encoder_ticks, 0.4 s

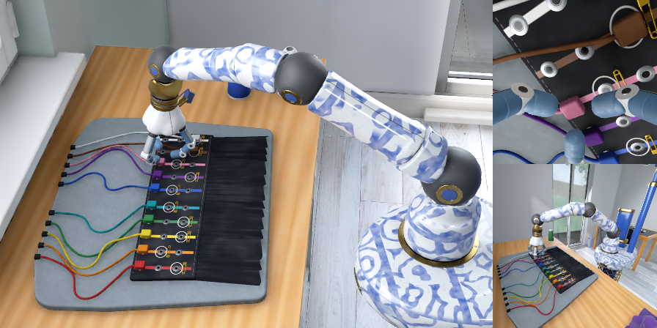R joints 19 54 -24 60 24 64 -153, 603 -312 47, 10 -2 -99, -36 93 -6, 32, tips 0 -24 133, 20 12 132, -21 12 133. Torso joints 519. Camera 545 1085 1245, -7 -75 -66, -99 11 -2
2265,2661,1776,2733,2319,2781,302,32,0,-24,133,20,12,132,-21,12,133,519

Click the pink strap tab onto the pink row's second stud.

2266,2684,1784,2719,2322,2768,309,22,0,-19,133,16,9,132,-17,9,133,519
